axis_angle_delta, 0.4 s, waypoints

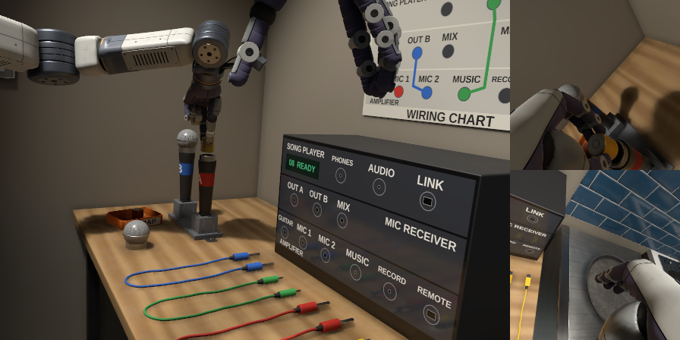R 643 -1 350, 0 0 -100, 100 0 0, 96, tips 15 -12 123, 21 106 124, 4 106 125, -13 107 122, -28 104 102. L 524 599 227, 0 1 -100, 19 -98 -1, 20, tips 16 -31 123, 24 -66 125, 7 -66 125, -10 -43 56, -22 -42 51. Camera 583 -385 334, 5 98 -17, 100 -4 6

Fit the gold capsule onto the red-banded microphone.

right position: 0.0 0.0 0.0; rotation: 0.11 0.42 -0.90 0.1
left position: 0.1 -0.2 -0.3; rotation: -0.34 0.37 -0.86 0.1; gripper: 0.5; thumb: 0.2 -2.5 -1.0; index: -0.2 1.3 -0.4; middle: -0.1 1.2 -0.5; ring: -0.1 0.0 0.0; little: 0.0 0.0 0.0
